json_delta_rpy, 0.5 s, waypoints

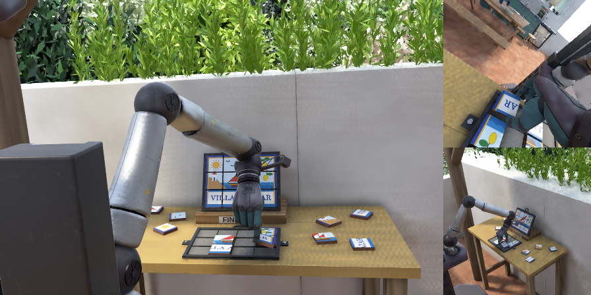R 395 -247 53, -8 -6 -99, -100 -3 8, 33, tips 15 12 124, 14 75 125, 6 44 63, -10 42 56, -22 42 51. Base. Camera -634 -350 500, 96 17 -20, 16 -98 -6

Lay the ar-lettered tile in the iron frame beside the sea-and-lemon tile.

{"arm": {"position": {"x": -1.9, "y": -0.3, "z": -18.1}, "rotation": {"roll": -0.6, "pitch": -0.4, "yaw": 1.7}, "grip": 0.19, "thumb": {"thumb_x": 0.0, "thumb_y": 23.0, "thumb_z": -3.0}, "index": {"index_x": 2.9, "index_y": -21.3, "index_z": -4.9}, "middle": {"middle_x": 0.0, "middle_y": 1.0, "middle_z": 0.0}, "ring": {"ring_x": -0.6, "ring_y": 0.6, "ring_z": -0.6}, "little": {"little_x": 0.8, "little_y": -0.7, "little_z": 0.8}}}
